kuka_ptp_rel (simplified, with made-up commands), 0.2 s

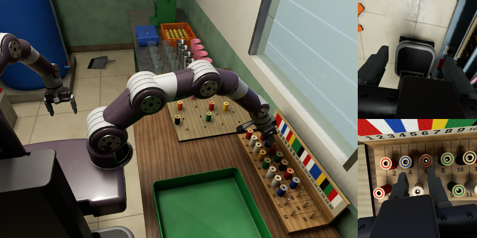R joints 83 49 23 59 -1 19 1, 133 -803 121, 5 -49 -87, -99 -11 0, 34. L joints -17 54 11 79 0 36 17, 514 51 55, 0 0 -100, 0 -100 0, 94. Torso joints 774. Base. Camera -461 -263 862, 71 -18 -68, -21 -98 5

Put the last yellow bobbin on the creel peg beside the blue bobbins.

R: PTP_REL {A1 -4.54, A2 -0.34, A3 0.22, A4 0.39, A5 -1.54, A6 -0.28, A7 1.66}
